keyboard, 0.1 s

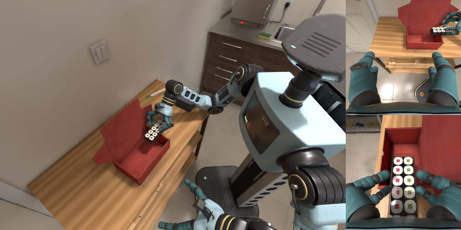R -72 656 482, -40 70 -60, -83 1 56, 46, tips 19 -31 115, 19 31 115, -19 33 116, -19 -33 116. L 29 523 112, -67 60 44, 55 0 84, 112, tips 19 66 131, 19 -66 131, -19 -66 131, -19 66 131. Base. Camera 789, 1 75 66, 100 -2 0

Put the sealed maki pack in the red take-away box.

R> a13 f2 s20 x1
